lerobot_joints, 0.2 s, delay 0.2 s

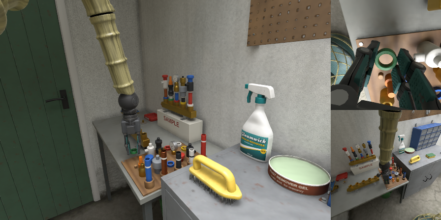R joints 127 -7 -2 114 23 -14 -42, 653 -194 62, 0 0 -100, 40 -91 0, 32. Torso joints 727. Camera 15 -543 449, 92 27 -28, 27 -96 -4
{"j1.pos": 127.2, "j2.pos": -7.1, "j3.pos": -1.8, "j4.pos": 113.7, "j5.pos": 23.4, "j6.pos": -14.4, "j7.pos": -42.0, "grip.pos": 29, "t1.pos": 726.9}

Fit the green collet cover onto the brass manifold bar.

{"j1.pos": 128.3, "j2.pos": -15.6, "j3.pos": -5.2, "j4.pos": 102.1, "j5.pos": 28.4, "j6.pos": -28.9, "j7.pos": -19.7, "grip.pos": 20, "t1.pos": 727.0}
